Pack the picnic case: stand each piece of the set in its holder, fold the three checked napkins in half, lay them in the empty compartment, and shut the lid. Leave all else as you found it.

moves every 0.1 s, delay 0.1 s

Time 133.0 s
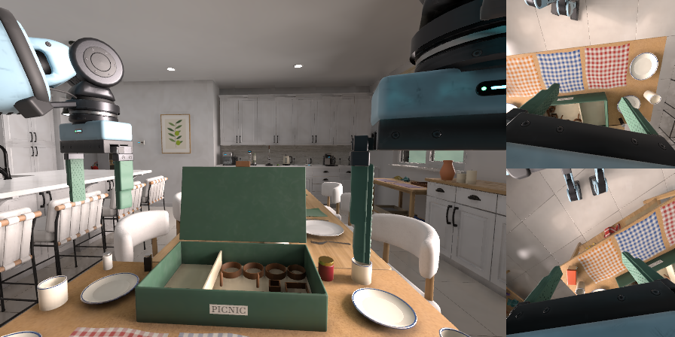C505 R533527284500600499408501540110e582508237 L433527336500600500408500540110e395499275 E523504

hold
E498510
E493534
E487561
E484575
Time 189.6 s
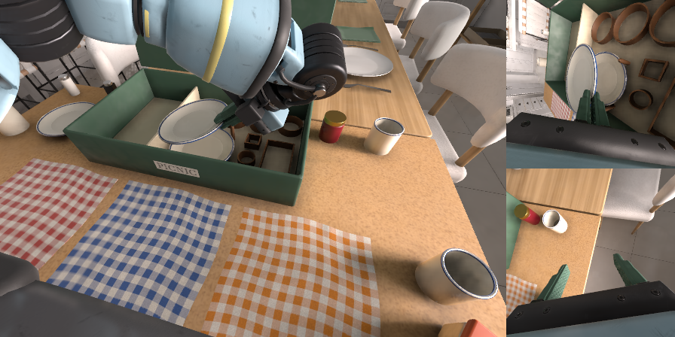C551 R614555308492591541598500518081e634532215 L481571333430566529563575482005e448509300 E514550

L501505501
L500505501
L500505500
L500505500500499501500
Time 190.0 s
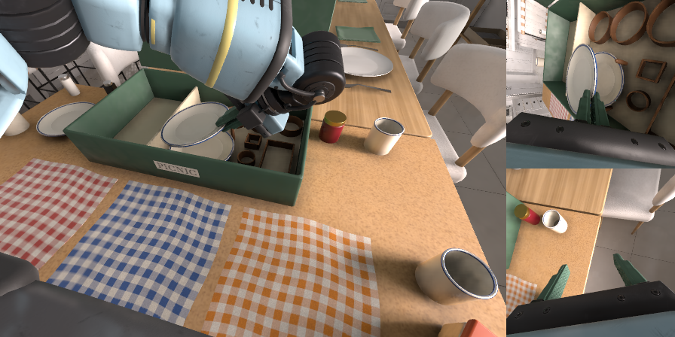C551 R614555308492591541598500518081e634532215 L481574334431566530564575482005e448511300 E514550

L500505500
L500505500
L500505500
L500505499
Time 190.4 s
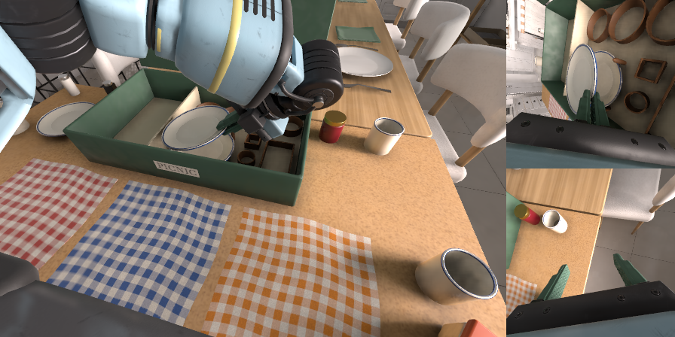C551 R614555308492591541598500518081e634532215 L481576334430565529563576483005e449512300 E514550

L500505499
L500505500
L500506500
L500505500
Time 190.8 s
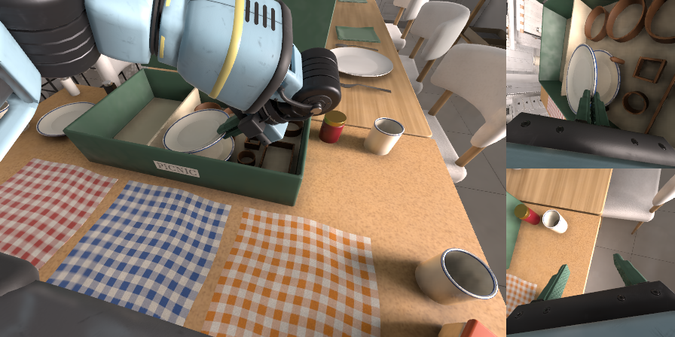C551 R614555308492591541598500518081e634532215 L481578334430565529563576483005e450514301 E514550

L500505500
L500505500
L500505500
L500505500
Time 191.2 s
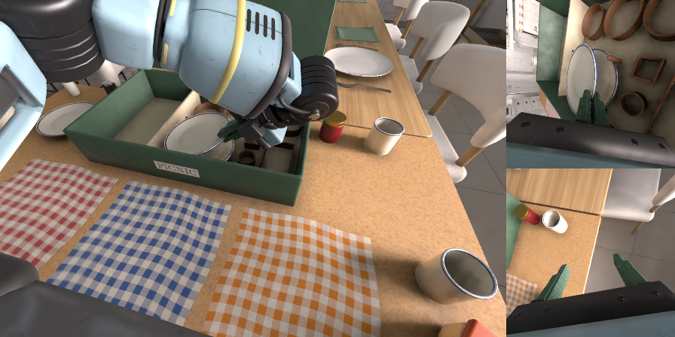C551 R614555308492591541598500518081e634532215 L481581334430565529563576483005e450515301 E514550

L500505500
L500505500
L500505500
L500505500
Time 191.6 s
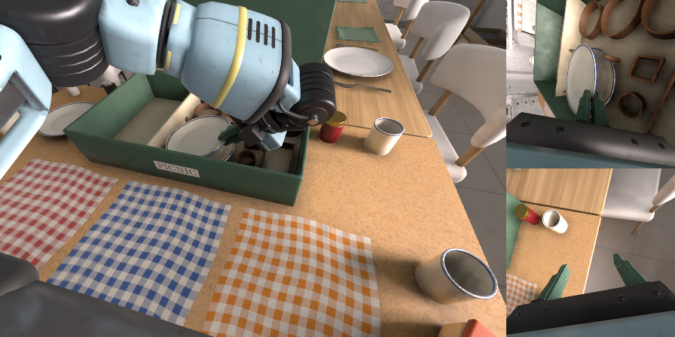C551 R614555308492591541598500518081e634532215 L481583334430565529563576483005e450517302 E514550

L500505500
L500505500
L500504500
L500503500
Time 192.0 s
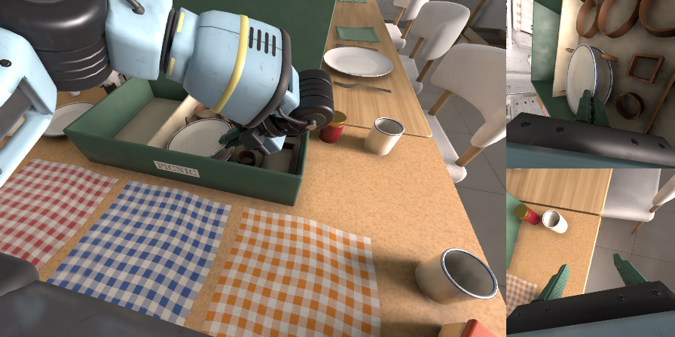C551 R614555308492591541598500518081e634532215 L481586334430565529563576483005e451518302 E514550

L500502500
L500502500
L500502500
L500502500
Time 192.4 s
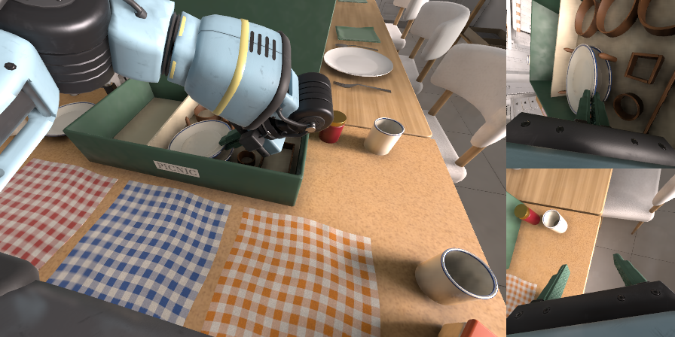C551 R614555308492591541598500518081e634532215 L481587334430565529563576483005e451519302 E514550

L500502500
L500502500
L499502500
L500503500
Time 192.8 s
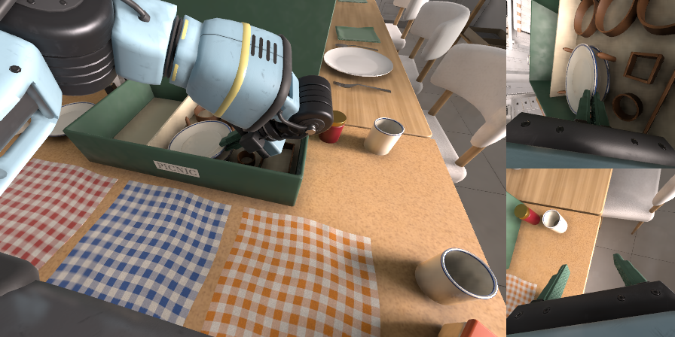C551 R614555308492591541598500518081e634532215 L481587334430565529563576483005e451519302 E514550

L500503500
L500503500
L500499500
hold
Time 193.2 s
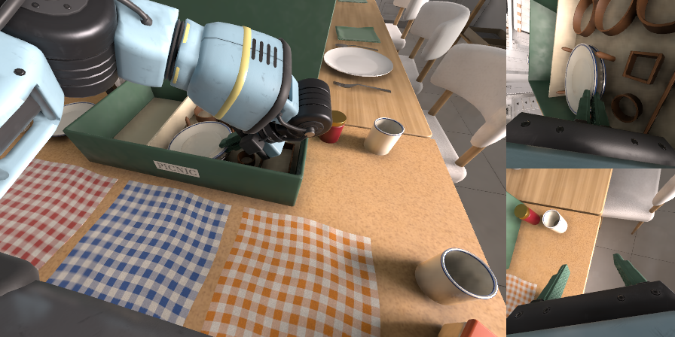C551 R614555308492591541598500518081e634532215 L481588334429564529562576483005e451520303 E514550

hold
hold
hold
hold
L500502500500500499510
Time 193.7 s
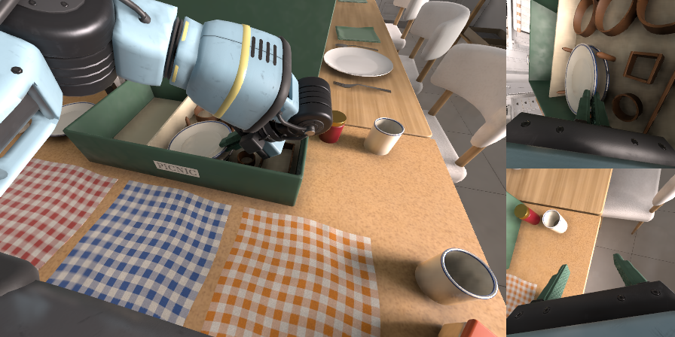C551 R614555308492591541598500518081e634532215 L481588334430565529563576483005e451520302 E514550

L500503500500500499513
L500503500
hold
L500501500
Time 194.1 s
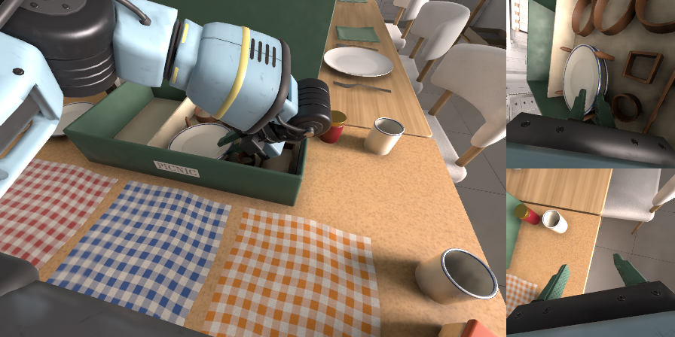C551 R614555308492591541598500518081e634532215 L481589334430565529563575483018e451520303 E514550

hold
L501499500
L502498499
L503497499
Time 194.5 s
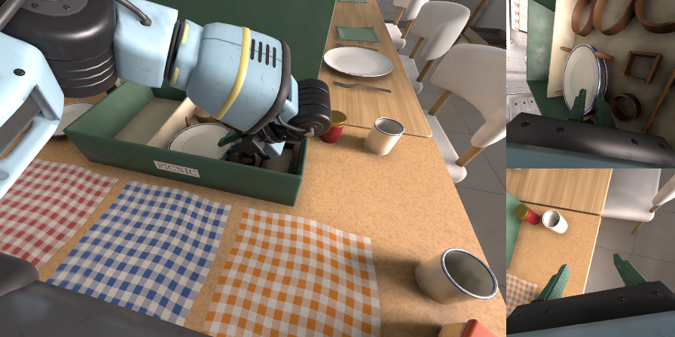C551 R614555308492591541598500518081e634532215 L482589334430565529563575483018e451520303 E514550

L503497499
L503497499
L503497498
L504496498
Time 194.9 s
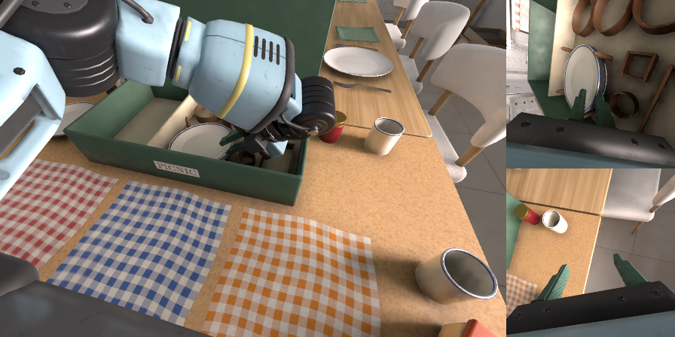C551 R614555308492591541598500518081e634532215 L483588333430565529563575483018e452520302 E514550

L504496498
L505495498
L505494498
L505490498
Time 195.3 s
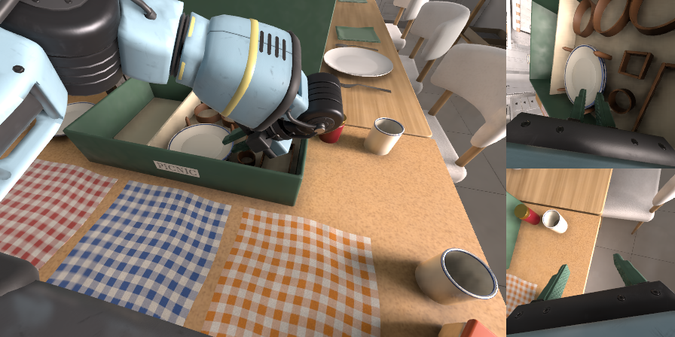C551 R614555308492591541598500518081e634532215 L485586332430565529563575483018e453519302 E514550

L505486498
L505480498e504484493
L504476499e505478490
L502476499e502481492
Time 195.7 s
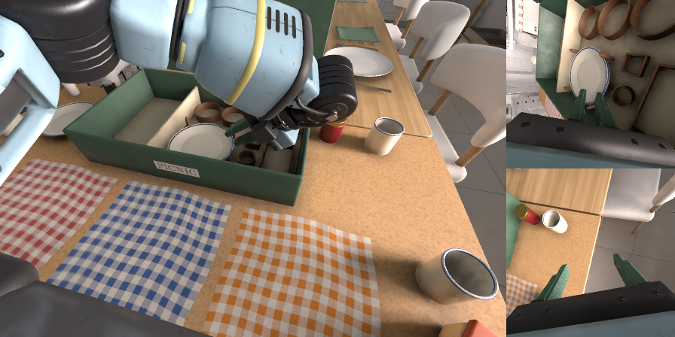C551 R614555308492591541598500518081e634532215 L487578331430565529563575483018e455515300 E514550

L501478499e499487495
L500487500e499493497
hold
hold
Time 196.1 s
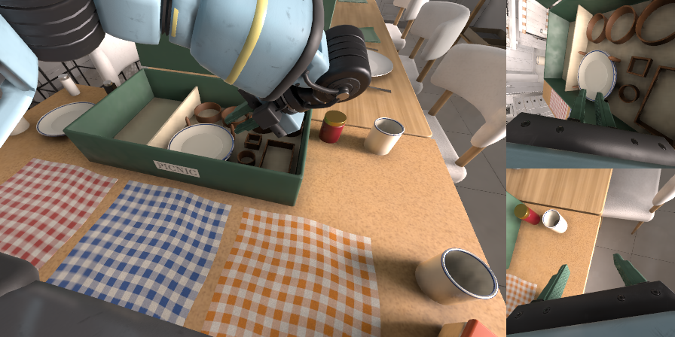C551 R614555308492591541598500518081e634532215 L487571331430565529563575483018e455508297 E514550

hold
L496491501498503500503
L490481503497506500508
L483473505496508500500
L477471506495509500500
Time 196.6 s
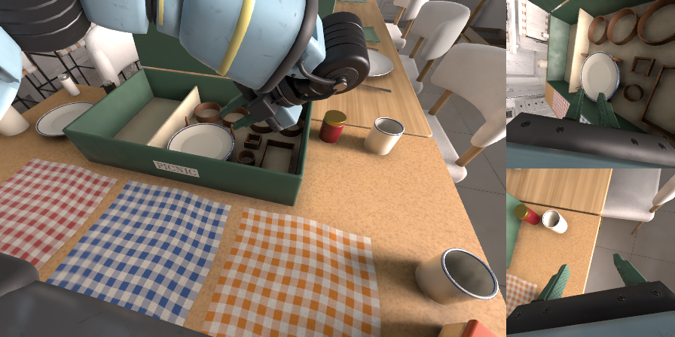C551 R614555308492591541598500518081e634532215 L485566332431566531562575478026e451505297 E514550

L470478507497511499500
L464488507499513499500
L460495508499513500500
L458498508499513500500
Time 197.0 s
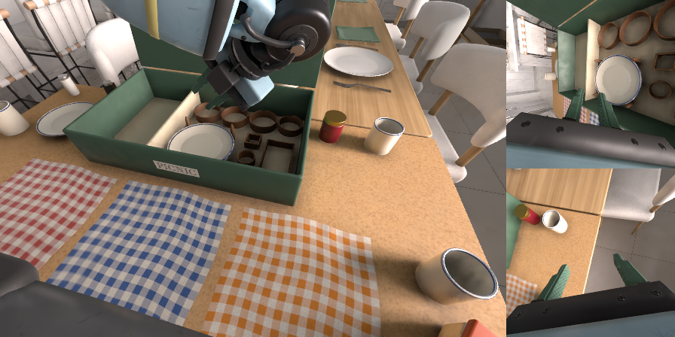C551 R614555308492591541598500518081e634532215 L472557335438568539558573465026e434498295 E514550

L458500508500513500500e444504495
L458500508500513500500e441515496
L458500508499513500500e440522494
L458500508500513500500e440526489
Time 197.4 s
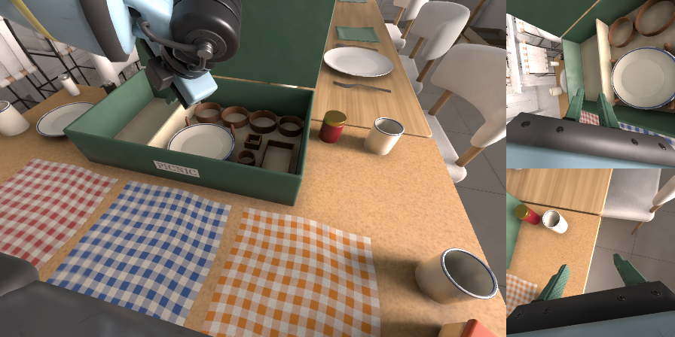C551 R614555308492591541598500518081e634532215 L454557339447568550549573453026e410500293 E514550

L458500508500513499500e441530484
L458500507500513499500e443536480
L458500507500513500500e446540476
L457501506500513500500e453538471
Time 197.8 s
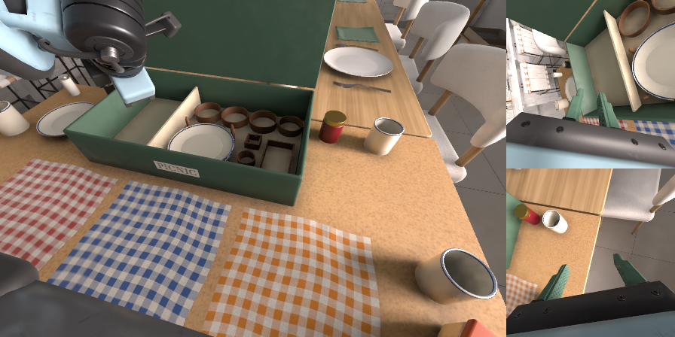C551 R614555308492591541598500518081e634532215 L435556342459569560540573444026e383514287 E514550

L458500506500513500500e457534466
L459500506500513500500e462532463
L458501505500513500500e468529461
L458500505501512500500
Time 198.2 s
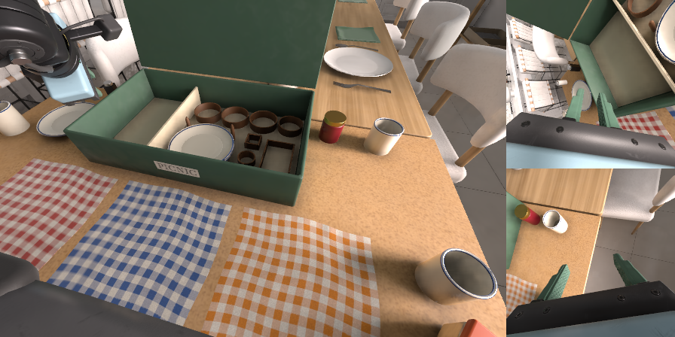C551 R614555308492591541598500518081e634532215 L416556345472569567527572437026e364530272 E514550

L458500504501512500500
L458501503500513500500
L458501503500513500500
L458500504501513500500
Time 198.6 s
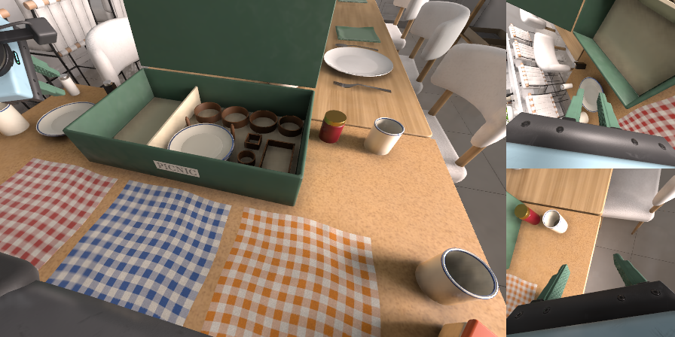C551 R614555308492591541598500518081e634532215 L397556347485569571515573433026e353539254 E514550

L458501503501513500500
L458501503501513500500
L459502503501512500500
L462504502501512500500
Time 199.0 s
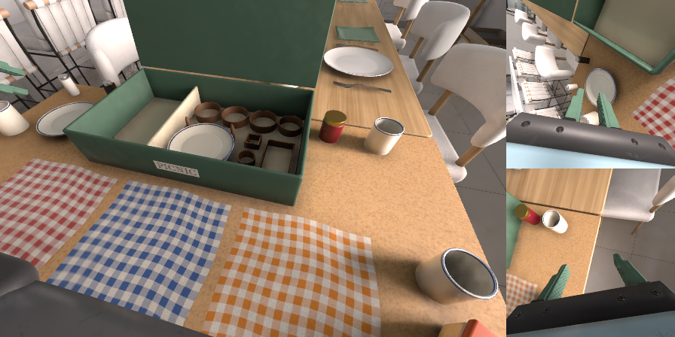C551 R614555308492591541598500518081e634532215 L378557348499568573501573432026e350545241 E514550

L468510502501511500500
L475518502500508500500
L484529501500504500500
L493535500
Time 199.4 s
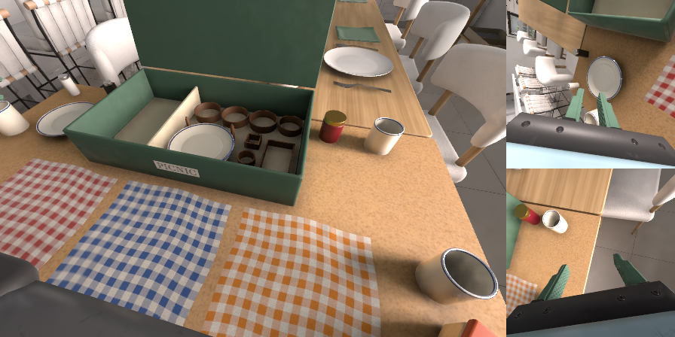C551 R614555308492591541598500518081e634532215 L364561349511568573491574433026e349547235 E514550

L497537500
L499536500
L500528499e500503496
L500518499e500503498
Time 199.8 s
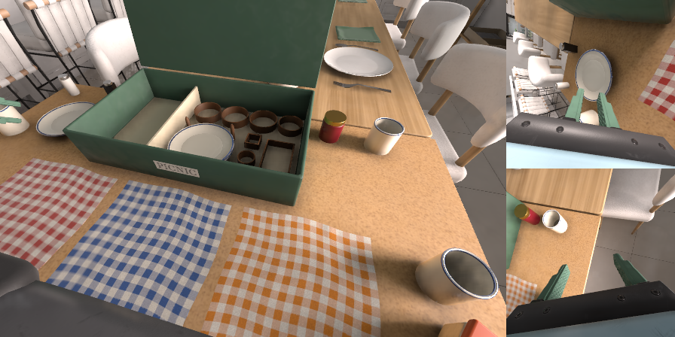C551 R614555308492591541598500518081e634532215 L362577350511567573490574433026e348547232 E514550

L500508500e500501499
Le500500500
hold
hold
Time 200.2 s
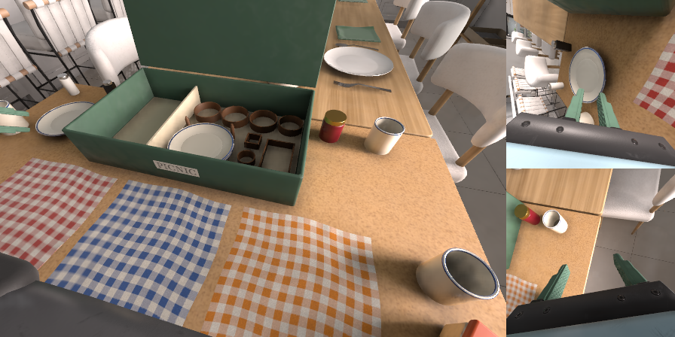C551 R614554308492591541598500518081e634532215 L362582349511567573490574433026e348548232 E514550

L501501501
L501504502
L500505502
L500505502
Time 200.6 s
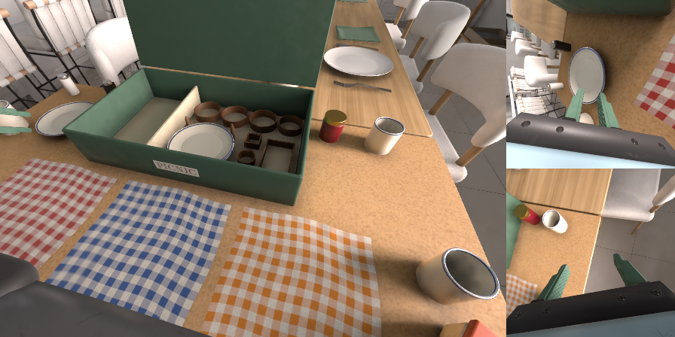C551 R614554308492591541598500518081e634532215 L362583350511567573490574433026e348547232 E514550

L500505503
L500505503
L500505502
L500505501
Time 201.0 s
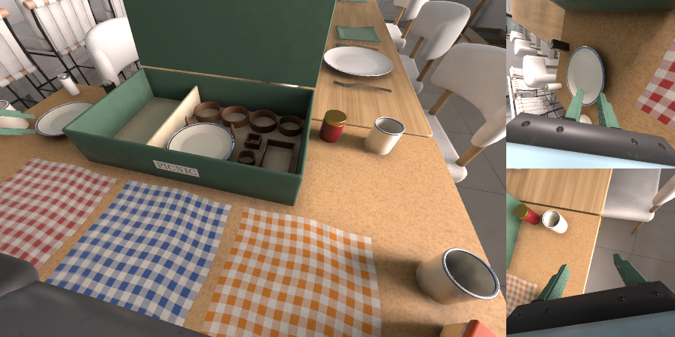C551 R614554308492591541598500518081e634532215 L362585351511568573490574433026e349547233 E514550

L500505500
L500506500
L500506500
L500505500
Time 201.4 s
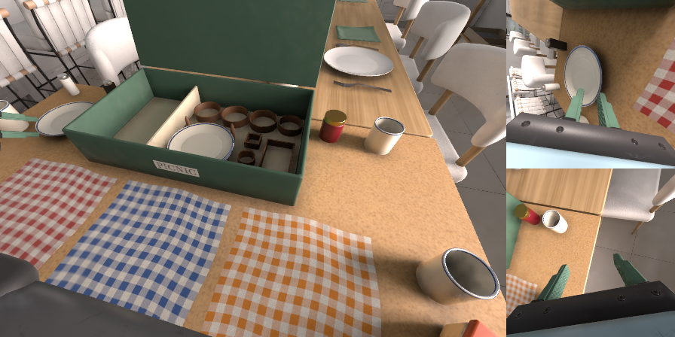C551 R614554308492591541598500518081e634532215 L362588351511567573490574433026e349547234 E514550

L500505500
L500506500
L500505500
L500505500
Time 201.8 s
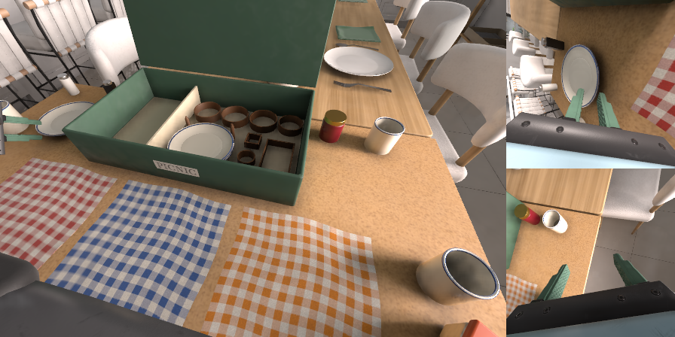C551 R614554308492591541598500518081e634532215 L362590351511568573490574433026e349547234 E514550

L500505500
L500506500
L500506500
L500505500
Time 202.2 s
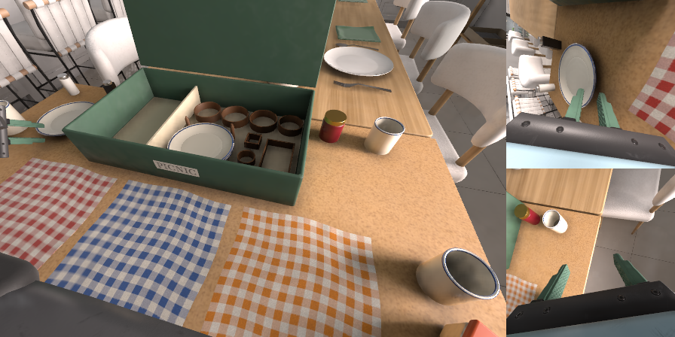C551 R614554308492591541598500518081e634532215 L362592351511568573490574433026e349547234 E514550

L500504500
L500503500
L500503500
hold
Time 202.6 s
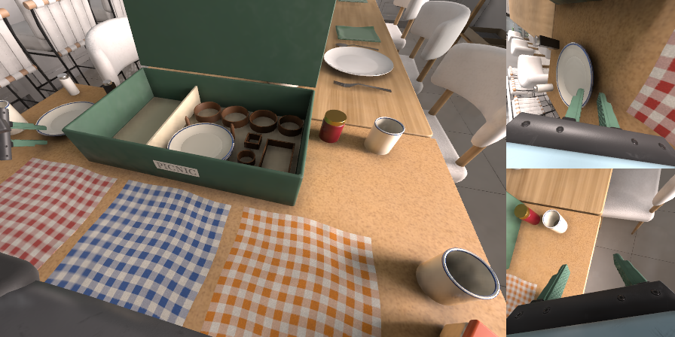C551 R614554308492591541598500518081e634532215 L362594351511567573490574433026e349547234 E514550

L500501500
L500502500
hold
L500502500
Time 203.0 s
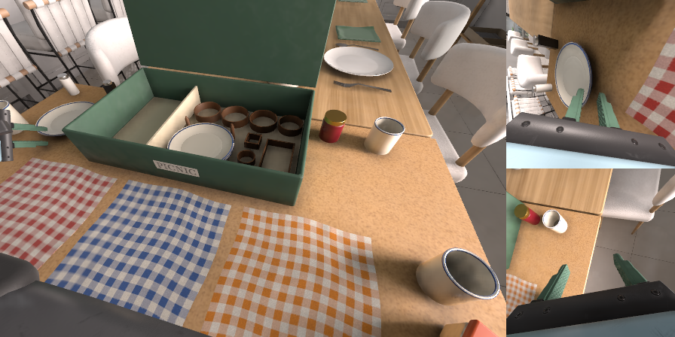C551 R614554308492591541598500518081e634532215 L362595351511567573490574433026e349547234 E514550

hold
L500502500
hold
L500502500
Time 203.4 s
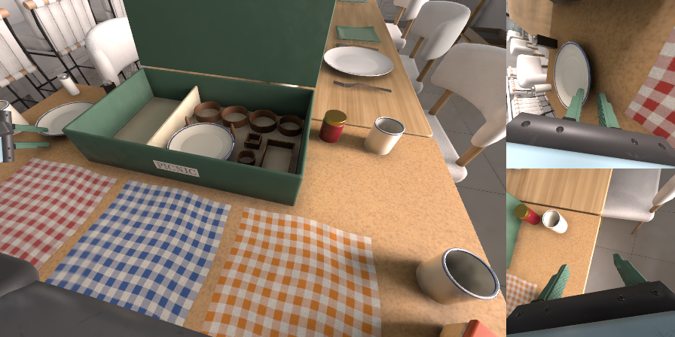C551 R614554308492591541598500518081e634532215 L362596351511567573490574433025e349547235 E514550

hold
L500500500
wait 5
L500500502
L500499504501500501500
L501499506
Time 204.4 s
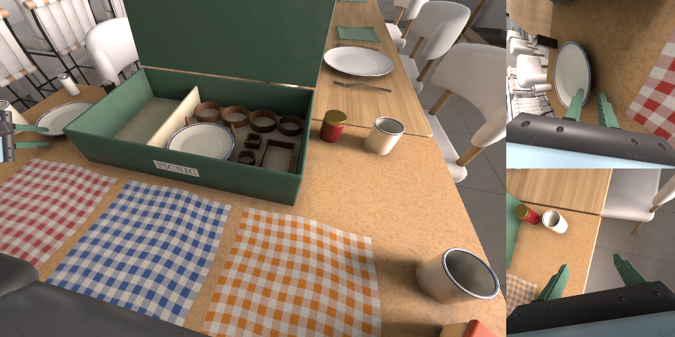C551 R614554308492591541598500518081e634532215 L362595352511567573490574433026e349547235 E514550

L501500507500500500500
L501500508
L501500507
L501500506
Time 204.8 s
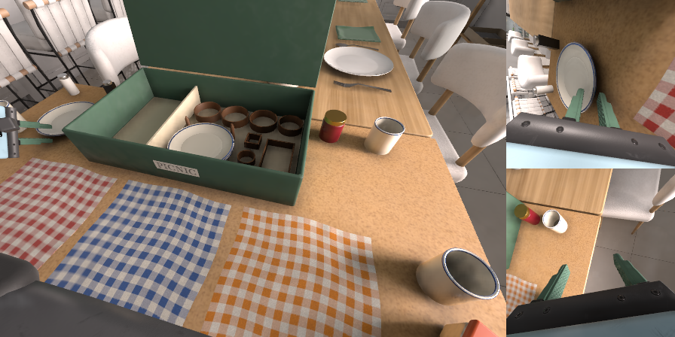C551 R614554308492591541598500518081e634532215 L362595355511567573490574434026e349546238 E514550

L501500505
L501500505
L500500504
L500500502
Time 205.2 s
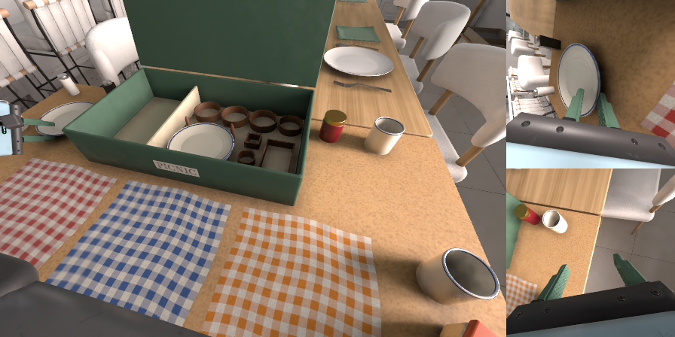C551 R614554308492591541598500518081e634532215 L363595357511567573490574434026e350546240 E514550

hold
L500500500500500500494
hold
L500500500500500500493
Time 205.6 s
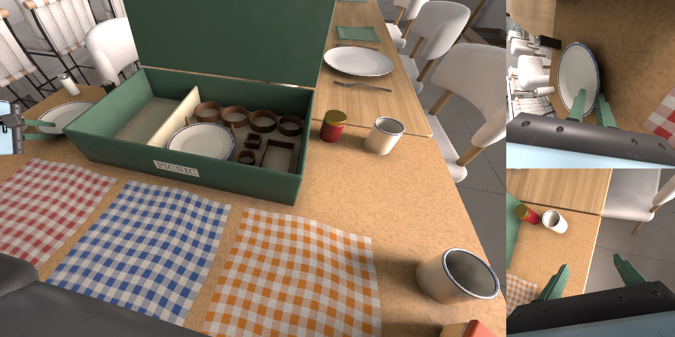C551 R614554308492591541598500518081e634532215 L363595358511567573490574434020e350545241 E514550

hold
L500500500500500500487
hold
hold
